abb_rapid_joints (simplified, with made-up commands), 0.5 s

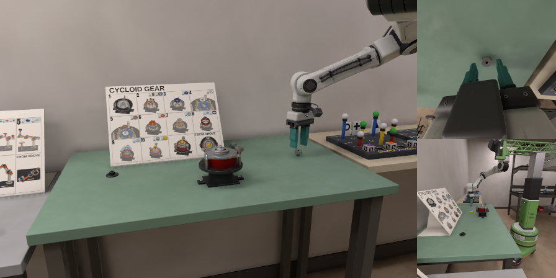R joints 56 79 -126 119 61 -66 54, 733 -30 51, 0 0 -100, 32 -95 0, 44. Torso joints 536. Base. Camera -262 557 389, 93 -22 -28, -24 -97 -1
MoveAbsJ [56.2,79.0,-125.6,119.5,60.8,-66.2,54.2], v10, fine, tool0;
g_MoveTo 43.6;
Set_torso [536.2];
Set_base [0.0,0.0,0.0];

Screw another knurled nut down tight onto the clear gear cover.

MoveAbsJ [55.6,76.5,-128.1,116.4,58.3,-64.4,53.9], v60, fine, tool0;
Set_base [0.0,-0.2,0.0];
